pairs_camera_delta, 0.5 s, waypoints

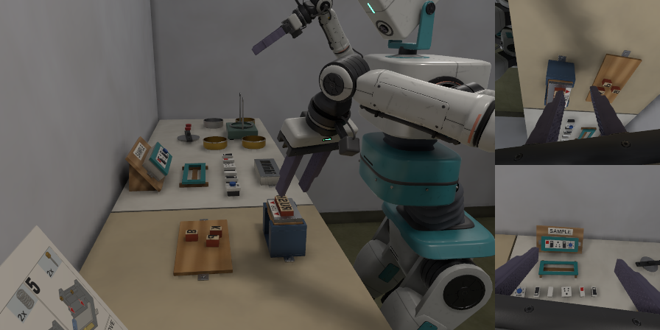R 32 -399 1368, -82 53 22, 4 -33 94, 128. L 91 42 789, -22 68 70, -90 13 -42, 43. Base. Camera 505, 0 -95 -31

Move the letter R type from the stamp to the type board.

R: position x=-11 y=+137 z=-120 rotation rx=-1.6 ry=-28.7 rz=-2.4 grip=-38 | L: position x=+0 y=+0 z=+0 | base forward=+0 left=+0 turn_left=+0.0
